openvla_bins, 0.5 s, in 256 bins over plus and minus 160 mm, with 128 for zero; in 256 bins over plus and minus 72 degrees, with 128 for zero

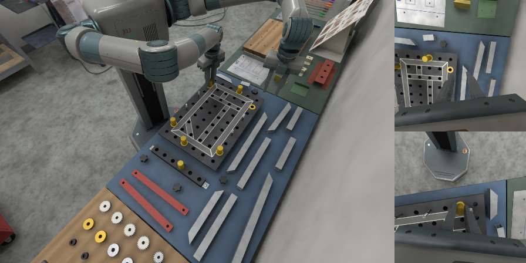R 67 -255 972, 2 53 85, 80 -52 31, 23. L 316 -176 795, 2 53 85, 92 32 -22, 38. Base. Camera 755, -2 -53 -85

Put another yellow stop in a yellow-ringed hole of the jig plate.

128 128 129 128 128 128 75 128 128 128 128 128 128 75 128 128 128
